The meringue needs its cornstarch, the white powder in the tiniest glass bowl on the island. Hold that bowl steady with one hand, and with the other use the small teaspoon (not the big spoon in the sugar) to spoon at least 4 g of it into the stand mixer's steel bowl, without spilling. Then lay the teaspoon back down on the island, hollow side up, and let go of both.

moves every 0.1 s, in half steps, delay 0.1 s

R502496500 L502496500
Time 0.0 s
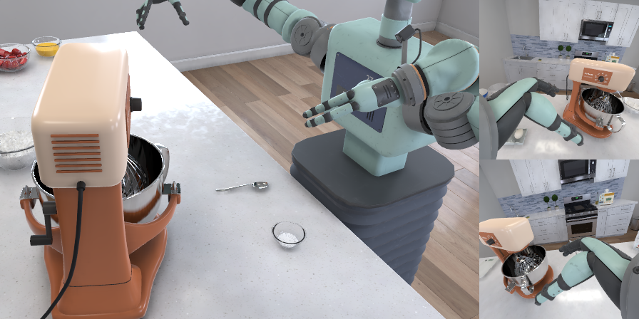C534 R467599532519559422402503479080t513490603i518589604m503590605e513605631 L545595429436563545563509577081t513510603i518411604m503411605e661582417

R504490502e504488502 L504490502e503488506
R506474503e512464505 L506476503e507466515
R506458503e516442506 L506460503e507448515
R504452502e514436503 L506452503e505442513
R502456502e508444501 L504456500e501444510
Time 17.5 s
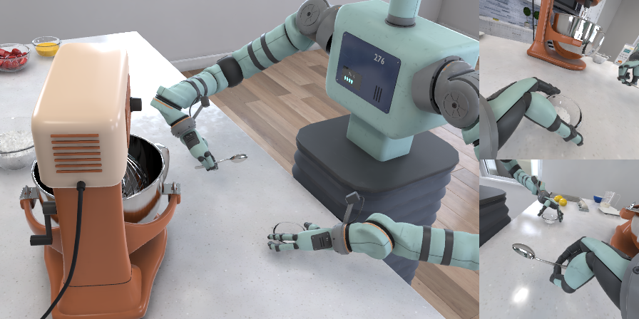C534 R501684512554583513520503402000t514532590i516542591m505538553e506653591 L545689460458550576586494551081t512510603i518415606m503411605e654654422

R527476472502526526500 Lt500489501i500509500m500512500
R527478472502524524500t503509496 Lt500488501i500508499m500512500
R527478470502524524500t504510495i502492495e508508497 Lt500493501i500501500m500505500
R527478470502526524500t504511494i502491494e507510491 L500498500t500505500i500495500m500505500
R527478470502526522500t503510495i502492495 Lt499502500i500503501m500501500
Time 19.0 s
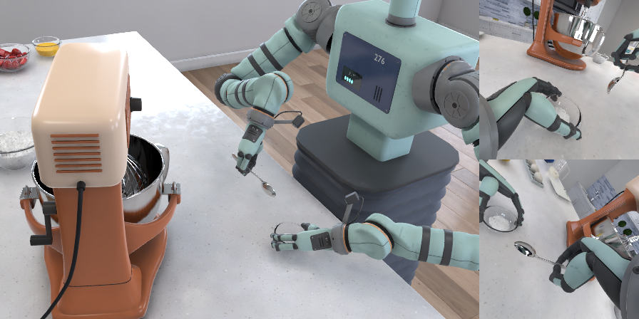C534 R520669486491600503448498415000t515533590i516542591m505538553e508657569 L545689460458550576586494551068t513504605i518424606m503424605e654655422

R525480470504526524500t503509495i502492495
R525480470504524524500t502508496i501493496
R525480472502522524500t502507497i501494497
R515486485500514516500t502508496i501493496 Lt499497500
Rt502510495i500491494
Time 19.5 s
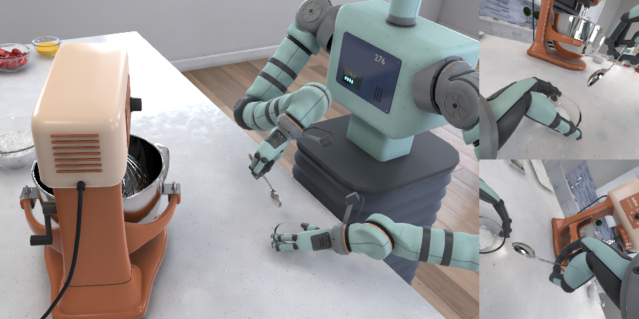C534 R526664478471595509432486428000t515533590i518542591m505538553e522663548 L545689459458550576586494551068t514504605i518424605m503424605e654655422

Rt502506497i499493496
Rt502504498i499495497
hold
Ri500496498
R509500493496494504500i501497498
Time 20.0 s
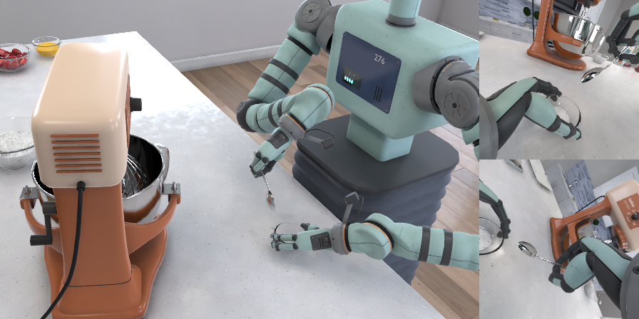C534 R526664478470595509431486429000t516532590i516542591m505538553e524664546 L545689460458550576586494551067t513504605i518424605m503424605e654655422

R518504482489484507500t501504498e436450500
R520510476485474509500e418428500
R521512474483470510500t501505498i501496498e428428499
R523514470483468510500t501506497i500495497e446436495
R523514468483468510500i500494497e461444492
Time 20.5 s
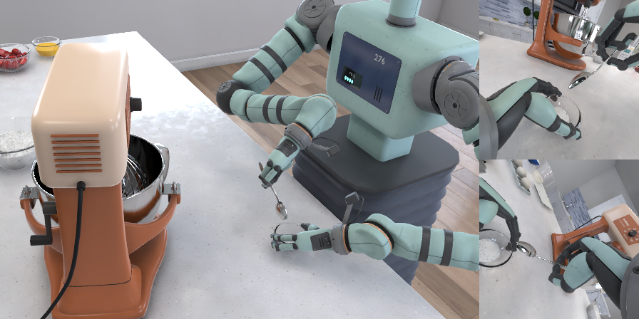C534 R530667471462592492448472419000t516532590i517543592m505538553e510651546 L545689460458550576586494551067t513504605i518424605m503424605e654655422

R517522473485474509500t501507497e472458495
R506532482491486505500i501494496e486478499
R495538489e494492501
R491540493498498498500e498498502
R492534495e500502502
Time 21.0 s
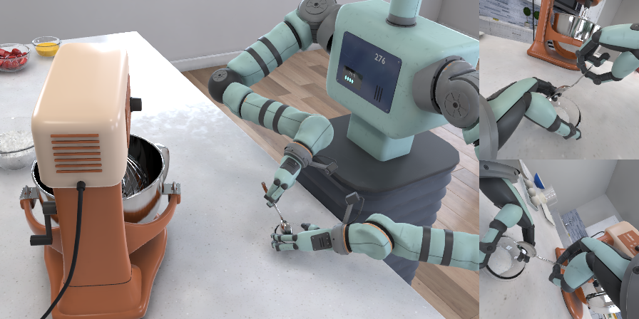C534 R532676464459589479462462415000t516532590i516542591m505538553e504643545 L545689460458550576586494551067t513504605i518424605m503424605e654654422

R494526495500502496500e500502500
R494520499505506490500t501504498i501496498
R494512503508514481500t501503499i500498499m500500501
R497506508510518475500
R501504512512516477500m500500502
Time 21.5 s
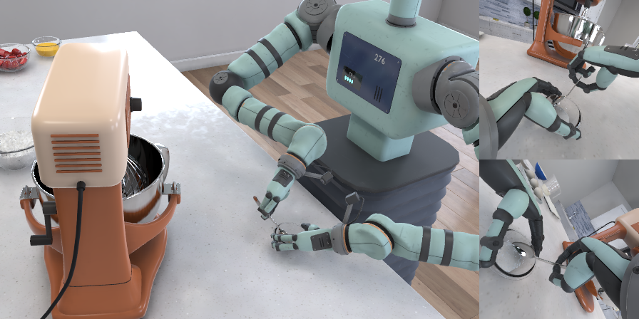C534 R530683464470594487451473417000t515532590i516543592m506538553e506645546 L545689460458550576586494551067t513504605i518424605m503424605e654655422

R506502517512514481500
R512500519511512485500e510514499
R514500521511510489500e512512497
R514500521511510491500
R512498519513512487500
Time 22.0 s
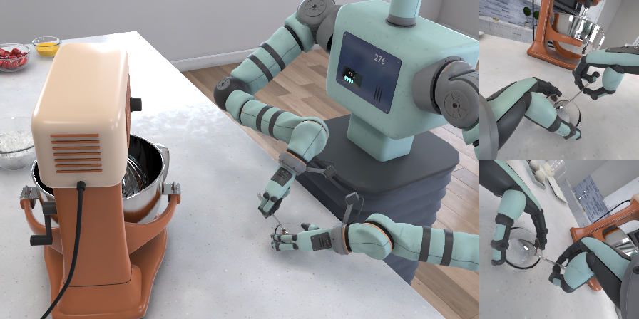C534 R533684468481598499440488421000t515532591i516543592m506538554e508649546 L545689460458550576586494551067t513504605i518424605m503424605e654655422

R511500515516514483500
R505500511516516481500 Lt501497500i499503500m500502499
R501500508518518478500
R499500506518520478500e504492480
R502500504518520478500e484466474
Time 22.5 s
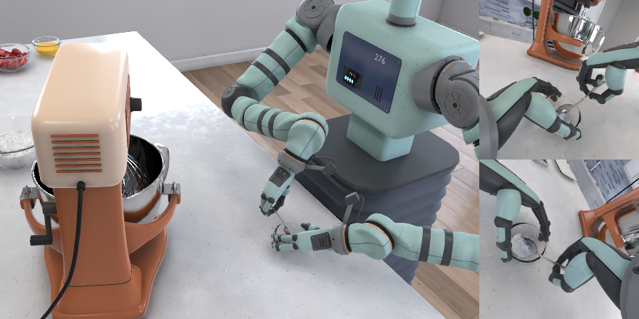C534 R535685471500599516429512431000t516532591i516543592m506538554e513653544 L545689460458550576586494551067t513504604i517425605m503425605e654655422

R502498504518522476500e475450471
R501498506520522476500i501496498
R501498508518522476500t501504497i501495497
R501498508516522475500t501503498i501497498e491480489
R501500508516522475500t500503498e483468488
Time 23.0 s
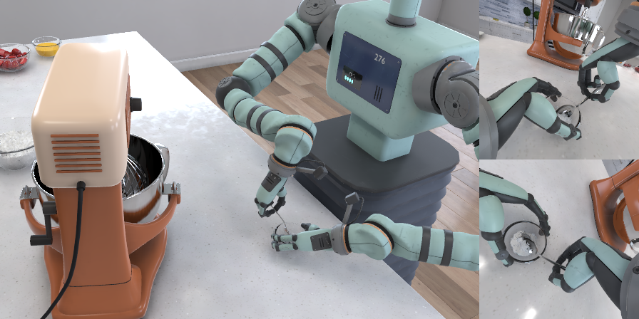C534 R536685473530590531422542453000t516532590i516543592m506538555e509644538 L545689460458550576586494551067t513504604i517425605m503425605e654655422

R501500508516522475500t500503499e485472493
R501500508515522473500i500496498 Lt499496501
R501500506513522473500i500497498
R503500508513520473500
R507498509511520473500m500499501
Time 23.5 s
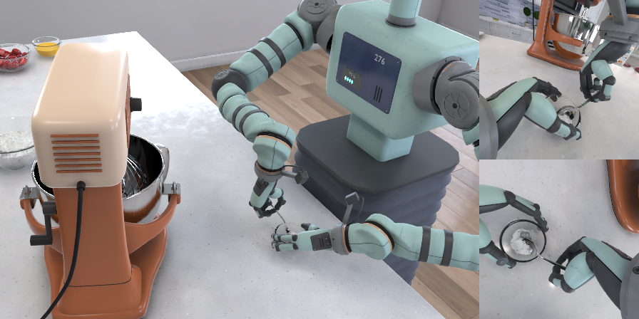C534 R538686474555577534427563474000t515532590i516543591m506538555e507640537 L545689460458550576586494551066t513504604i517425605m503425605e654655422

R507496507511522473500
R507496507511522473500
R509496507511522471500
R509498507509522471500
R507498507507522471500e505520515
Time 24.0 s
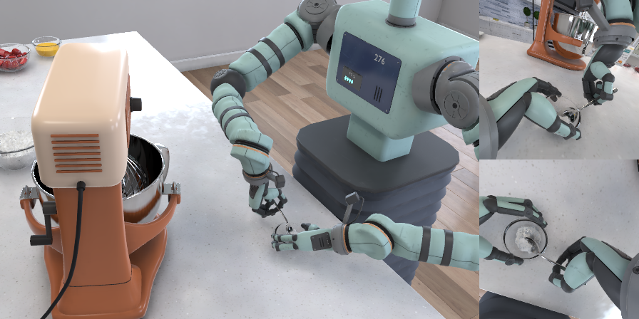C534 R541685475581553526446584497000t515532590i516543591m506537555e506641539 L545689460458550576586494551066t513504605i517425605m503425605e654655422

R505498507507522471500e506522517
R503498506507520471500
R503498506505520470500
R503498506505522470500
R505498507505522470500
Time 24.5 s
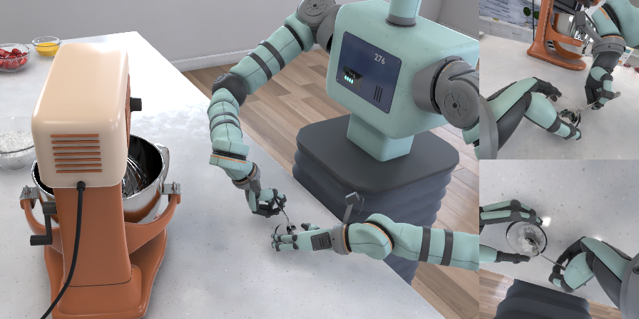C534 R542684476595529512470595510000t515532590i516543591m506537555e507645543 L545689460458550576586494551066t513504605i517425605m503425605e654655422

R505500507503520470500
R505498507499518468500e518536524
R505498507495518467500
R507498507495518469500
R507496507493520469500
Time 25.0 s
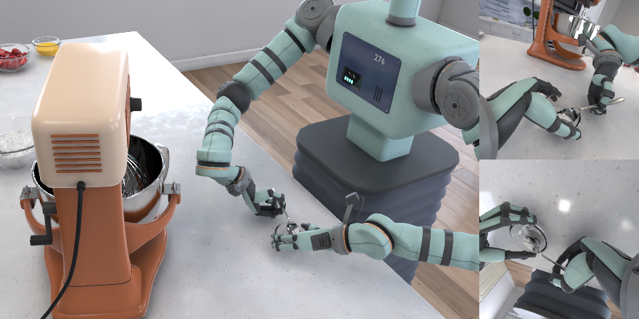C534 R544683476600500494501599513000t515532591i516543591m506537555e510653550 L545689460458550576586494551066t513504605i517425605m503425605e654655422

R505496507491520471500
R504494504488520477500e529536529
R502488500485522485500
R500488500487518493500
R500492500
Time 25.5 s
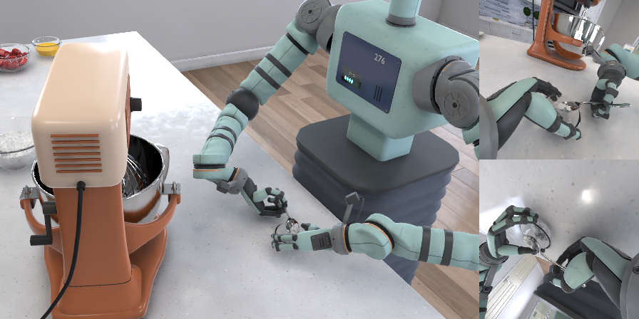C534 R545681476595478477523597500000t515532591i516543591m506537555e517662558 L545689460458550576586494551066t513504605i517425605m503425605e654654422

hold
R500498502
hold
hold
hold
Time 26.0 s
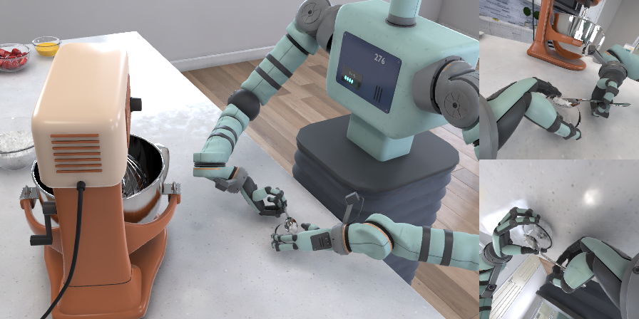C534 R544681476594477475524597498000t515532591i516543591m506537555e518664560 L545689460458550576586494551066t513504605i517425605m503425605e654655422

hold
hold
hold
hold
hold
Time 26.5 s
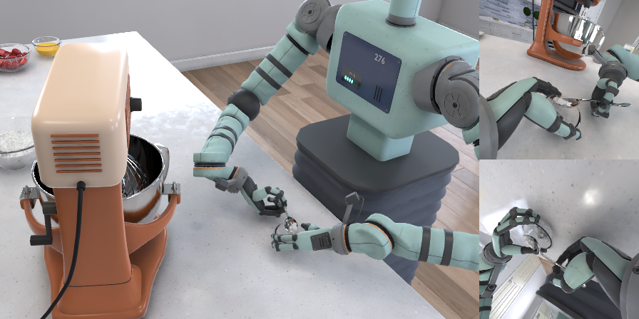C534 R544681476594477475523597498000t515532591i516543591m506537555e518664560 L545689460458550576586494551066t513504605i517425605m503425605e654655422

hold
hold
hold
hold
hold
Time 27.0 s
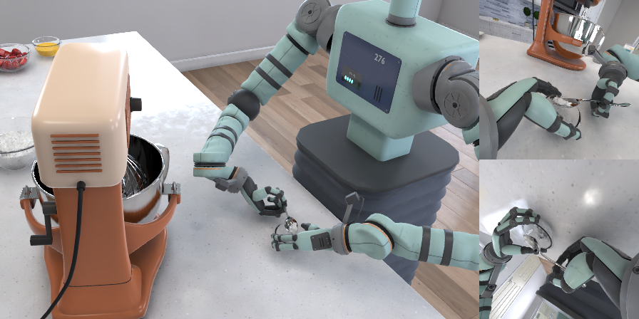C534 R544681476594477475523597498000t515532591i516543591m506537555e518664560 L545689460458550576586494551066t513504605i517425605m503425605e654655422

hold
hold
R481478512494506497500
R460458520489512493500
R447446527485514489500
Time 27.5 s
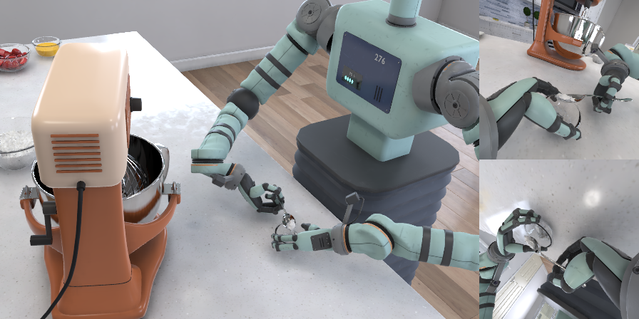C534 R541678477593475473525597495000t515532591i516543591m506537555e517664561 L545689459458550576586494551066t513504605i517425605m503425605e654655422

R441440529485516489500t500504498
R439440530485518489500t500505497i501496498m500501499e488496539
R437442530485518489500t500506497i501495498m500501498e492496537
R433444532489520491500e488492537
R429446533492522495500t500507497i501494497e484486537
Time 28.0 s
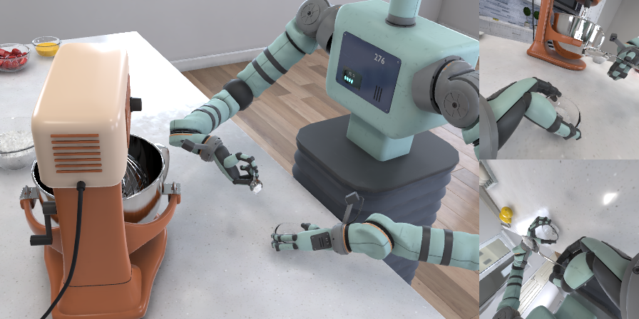C534 R524662484584462462531592477000t515532590i516543591m506538554e513662572 L545689460458550576586494551066t513504605i517425605m503425605e654655422

R424452535494522497500m500500499e482484536
R420456535496524500500i501493496
R418458534498526500500
R418458534500526500500t501506497i500494496
R418458534500524500500t501505497i500495497
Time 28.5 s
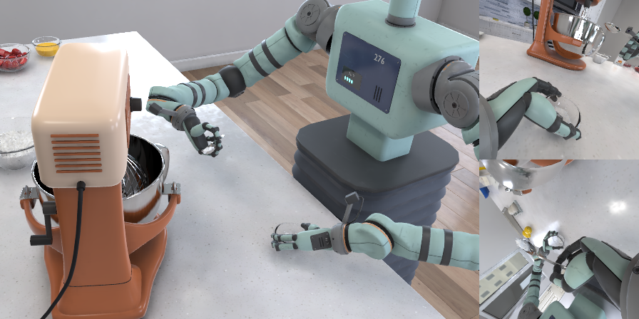C534 R499649493572460443525591467000t515533590i516543591m506538553e507655585 L545689460458550576586494551066t513504605i517425605m503425605e654655422

R420458535500524502500t501504498e486476523
R421458533500526502500i501496498
R421458529500526502500t501503498i501497498m500500501
R425464511502522504500t501504498i501496498
R429474489504518504500t501505498
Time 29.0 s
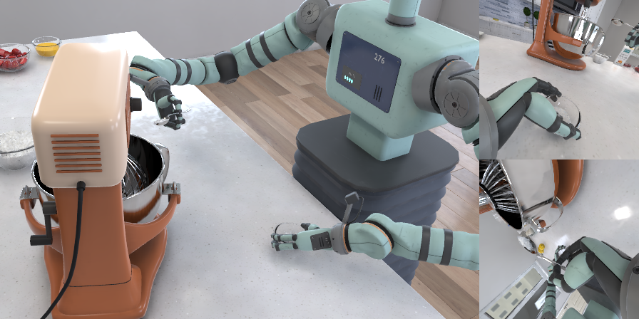C534 R479640500560462429516592463000t515532590i516543592m506538553e504650590 L545689460458550576586494551066t513504605i517425605m503425605e654654422

R445486463505510507500i501495497
R463496444505506509500t501506497i501494496m500500499
R472500439505502509500t501507497i501493496
R477502442507500509500
R486500460512500517500
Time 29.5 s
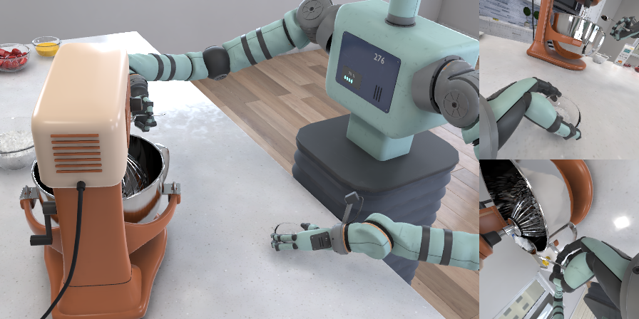C534 R464638487557470424507594467000t515532590i516543591m506538553e496640575 L545689460458550576586494551066t513504605i517425605m503425605e654654422

R492496481518500526500
R496492496521498530500e489476493
R500492502521498532500t501504498i501495498
R500494504521498532500i501496498
R498492502521496532500t500503498i500497498m500500501
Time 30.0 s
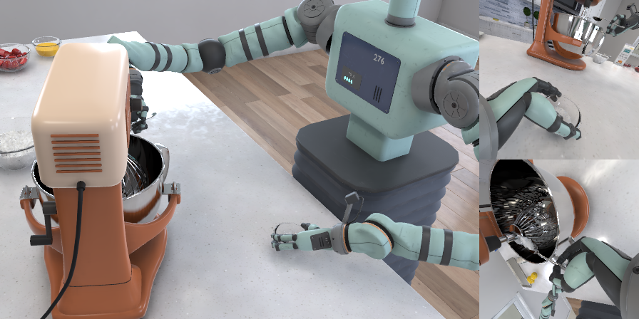C534 R463638484562497422484597483000t515532590i516543592m506538553e493635573 L545689460458550576586494551066t513504605i517425605m503425605e654655422

R498492502521496530500t500503499
R500492502521498530500m500500502
R500494504521498532500
R502494504521498532500
R502492502521496530500
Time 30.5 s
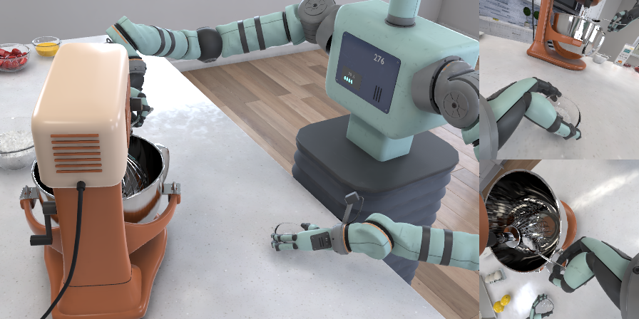C534 R462638485559534427453588503000t515532591i516543592m506538555e490626574 L545689460458550576586494551066t513504605i517425605m503425605e654655422

R500492502521496530500
R500492502521498530500
R500494502521498532500
R500492502519498532500
R502492502517498530500e497488488
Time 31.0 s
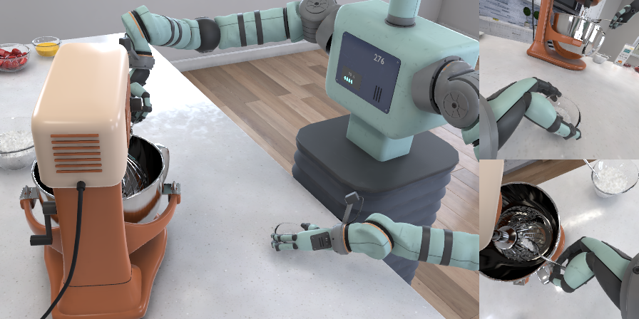C534 R461638485548561437431571516000t515532591i516543592m506538555e488620573 L545689460458550576586494551066t513504605i517425605m503425605e654655422

R502496502512498517500
R502496500
hold
hold
hold
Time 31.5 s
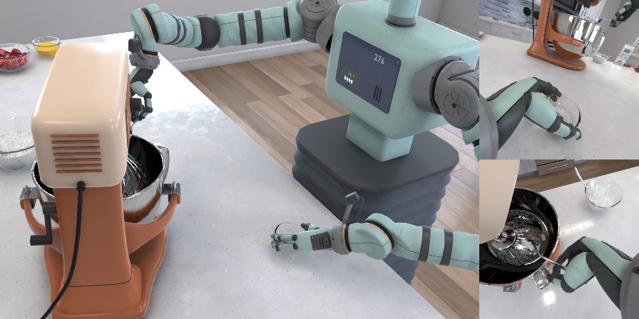C534 R461638485542570442424562520000t515532591i516543592m506538555e488618571 L545689460458550576586494551066t513504605i517425605m503425605e654655422

hold
hold
R502496502507500515500
R502494502513500529500
R502492502517500534500
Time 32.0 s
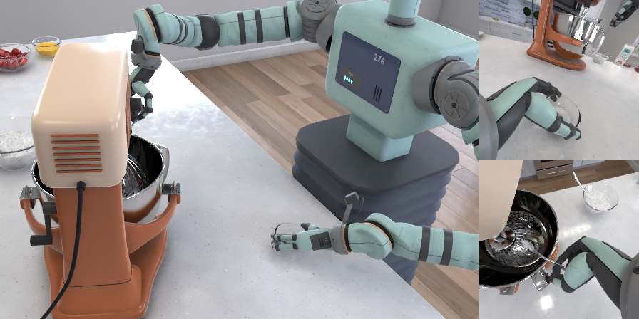C534 R461638486537575445420555522000t515532591i516543592m506538555e488617571 L545689460458550576586494551066t513504605i517425605m503425605e654655422

R502492502517500534500
R500492500517498534500
R500494500517498534500
R502494502517500534500
R502494502517500532500
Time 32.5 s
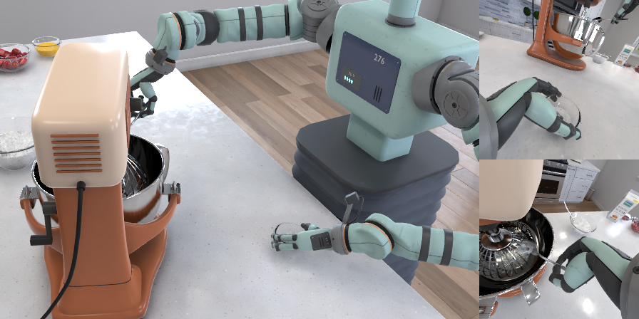C534 R459638486507591460406520529000t515532591i516543592m506538555e487613569 L545689460458550576586494551066t513504605i517425605m503425605e654655422

R502494502517500532500
R502496502517500534500
R500496502517500534500
R502494504515500532500
R507494513513498527500
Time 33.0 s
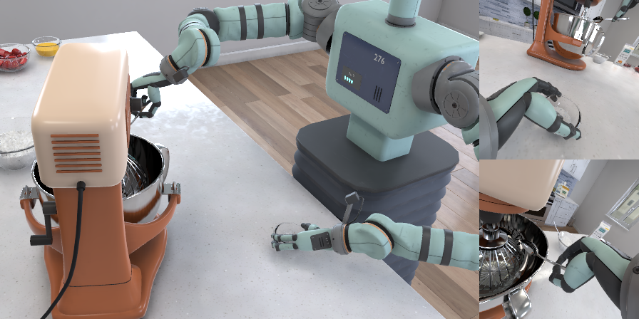C534 R458637487481595474405489529000t515532591i516543592m506538555e487611565 L545689460458550576586494551066t513504605i517425605m503425605e654655422

R511494527512496519500
R519492552510494503500
R529490573507490491500
R540494568509484487500t500504498i501495497e500496566
R548502547513478487500t500505498m500500499
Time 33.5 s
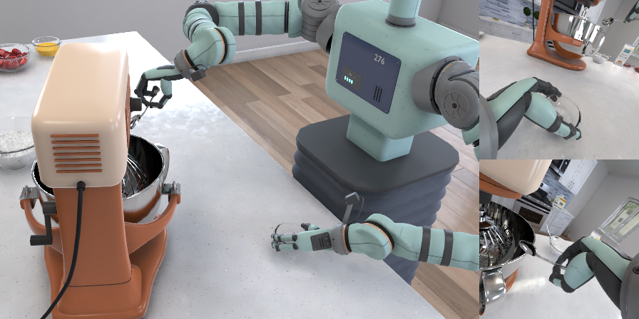C534 R463636499475595481404479521000t515532591i516543592m506538555e486610574 L545689460458550576586494551066t513504605i517425605m503425605e654655422

R549512511515472491500t500506497i501494496
R548520480516468498500t501506497
R549524467518466500500t501505497m500500499
R549522467516466502500i501495497
R549520471516466502500t501504498
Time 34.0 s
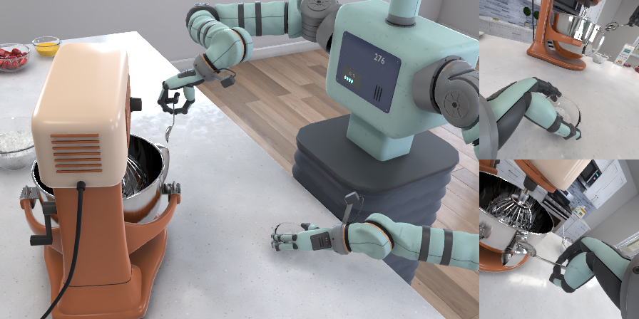C534 R478642496483598491403482487000t515532590i516543591m506538553e487613575 L545689460458550576586494551066t513504605i517425605m503425605e654655422

R549522471516466502500
R549522471516468502500
R549522471516468502500t501503499i501496498
R549522469516466502500i501497498m500500501
R549522469516466502500
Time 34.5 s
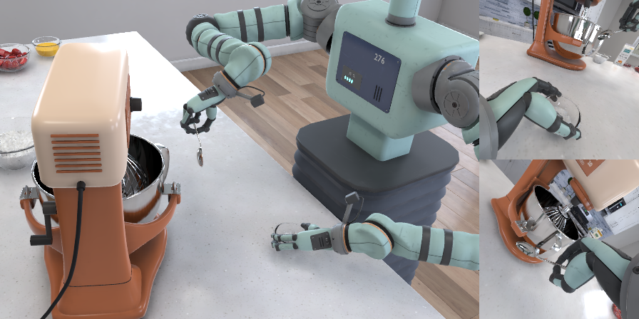C534 R489648489482598500411484458000t515532590i516543592m506538553e488617568 L545689460458550576586494551066t513504605i517425605m503425605e654655422

R549522471516466502500m500500502
R549522471514466501500i500496498
R549522471514466501500t500504498
R549522471516468502500t501505497i501495497m500500499
R549524471516468502500i501495497
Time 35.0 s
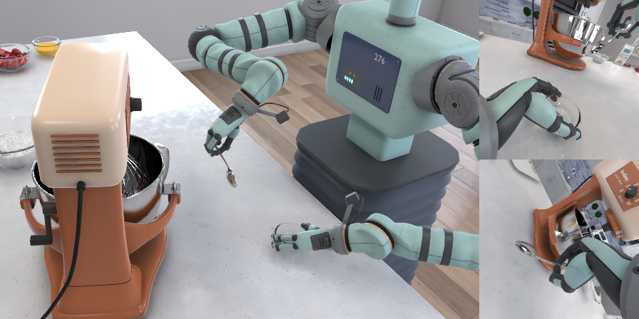C534 R503655480479597509430491430000t515532590i516543592m506538555e490621558 L545689460458550576586494551066t513504605i517425605m503425605e654655422

R549524469516466500500t501505498m500500498
R551522471516466500500
R549520471514466501500t501506498i501494497
R549522471514466501500t501506497i501494496
R547520474514470501500
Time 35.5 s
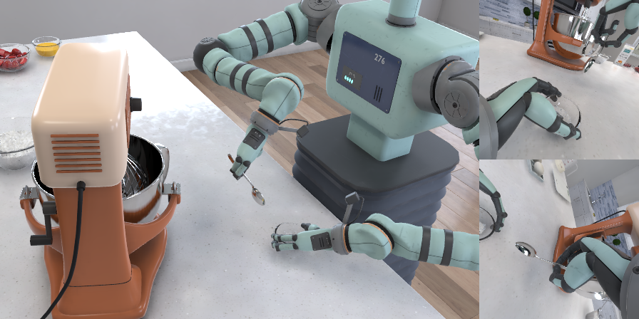C534 R516662471473595517455503411000t515532590i516543592m506538553e494624547 L545689460458550576586494551066t513504605i517425605m503425605e654655422

R530510485508482501500
R510502497
Rt501503499i501496498
Ri501497498m500500501
Rm500500502
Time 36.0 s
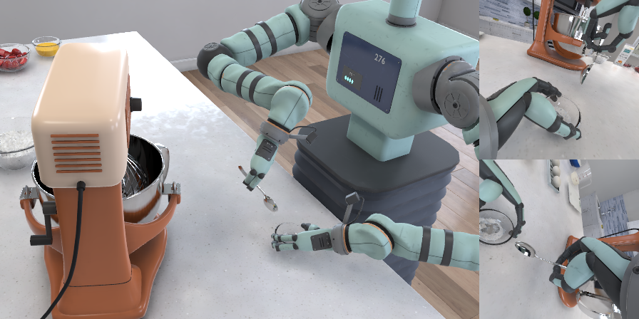C534 R521664468470594519466508406000t515532590i516543592m506538553e497625542 L545689460458550576586494551066t513504605i517425605m503425605e654655422

hold
R508496499500492504500
R519496494497480512500
R525496490494470516500
R529496489494468518500
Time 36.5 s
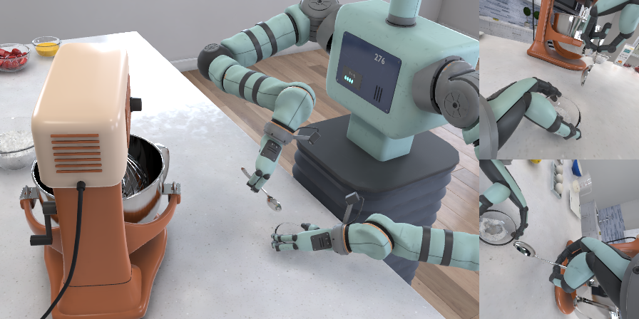C534 R523664467464592514475505403000t515532591i517543592m506538555e497626541 L545689460458550576586494551066t513504605i517425605m503425605e654654422

R529496489494468518500
R527496489494468518500i500496498
R529496489494468518500
R529496491492468517500
R527496491492468517500
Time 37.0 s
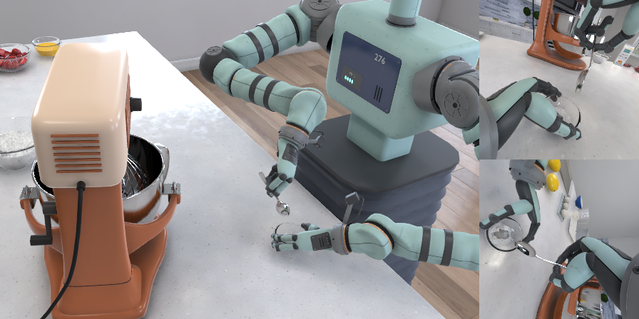C534 R530664462447585496505498400000t515532591i516543592m506538555e499626539 L545689460458550576586494551066t513504605i517425605m503425605e654655422

R527496491494468518500
R527496489494468518500
R527496489494468518500
R527498489494468518500
R525500488494468518500
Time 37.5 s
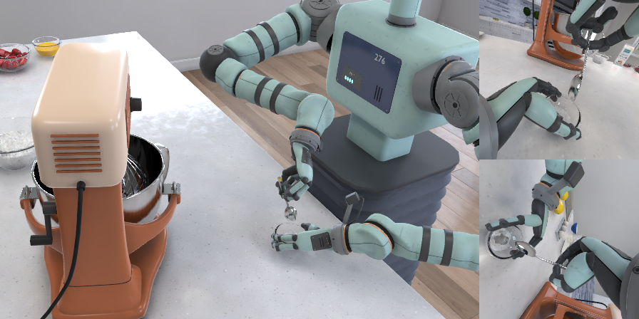C534 R537663458438574474535497406000t515532591i516543592m506538555e499625538 L545689460458550576586494551066t513504605i517425605m503425605e654655422

R519510488495474514500
R511528487497486506500
R505538486
R501538486
R499532488
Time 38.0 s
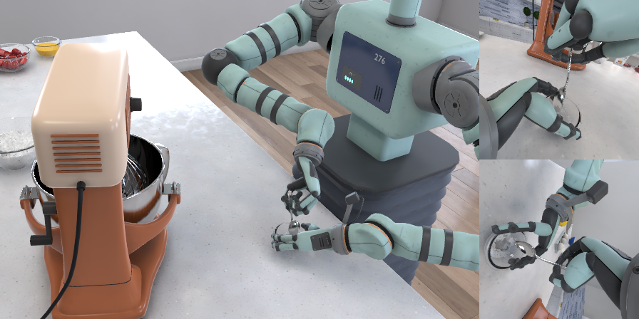C534 R541670453437568462549498413000t515532591i516543592m506538555e500626536 L545689460458550576586494551066t513504605i517425605m503425605e654655422

R499526494500502502500
R496516502499508506500
R489504513499518510500e513520493
R486498521499526510500e516526496
R488496523500532504500e522538498
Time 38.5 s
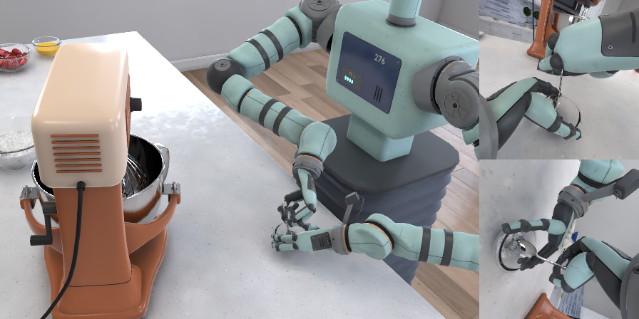C534 R538675453429564470539500408000t515532591i516543592m506538555e504633535 L545689460458550576586494551066t513504605i517425605m503425605e654655422

R490498521502536498500t501504498i501495497e526544498
R494500520502536496500t501505498m500500499
R494498520501536492500t501506497i501494496
R494498518501536490500
R494498516501534488500t501507497i501493496m500500499
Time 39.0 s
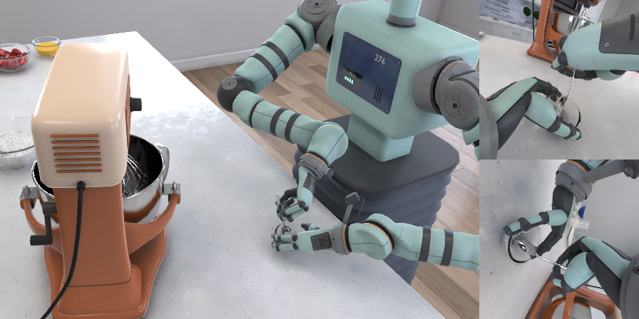C534 R536675459427568494509500400000t515532590i516543592m506538554e510643535 L545689460458550576586494551066t513504605i517425605m503425605e654655422

R494500516501534488500
R496500516499534486500
R498502516500534484500i499493495e542536502
R498502516498532484500t501506497
R499500514496530482500t501504498i498496497
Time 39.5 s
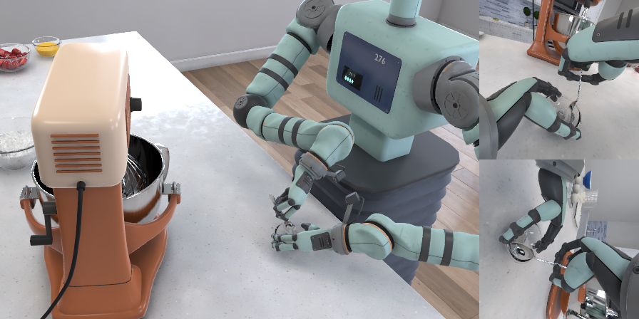C534 R535676463439578516477502403000t515532590i518542592m506538553e521655536 L545689460458550576586494551066t513504605i517425605m503425605e654655422

R497498506492522477500t501503499i499497498
R495492493486512475500m500500501
R491496487483508472500m500500502
R489506491485514472500
R488516499490520475500
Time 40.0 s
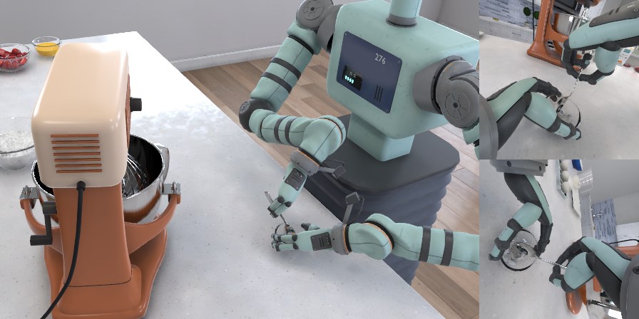C534 R534678462465592516460500408000t515532591i516543592m506537554e525660539 L545689460458550576586494551066t513504605i517425605m503425605e654655422

R490520503494524475500e505510509
R497516506493518485500e503508508
R509506509492504499500
R517496510491488509500
R517490508493476515500
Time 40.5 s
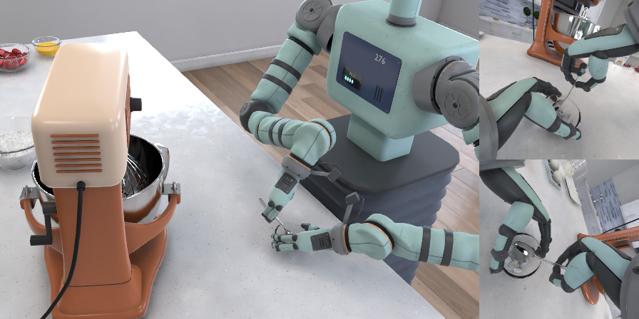C534 R534681462474596512453498412000t515532591i516543592m506538555e525662542 L545689460458550576586494551066t513504605i517425605m503425605e654655422

R513490507496470518500
R509488507500470518500t502504498
R508482501506476521500t502505497i501496497
R509478493511486527500t501503498i500497498
R509474489513490529500t501504498i501497498
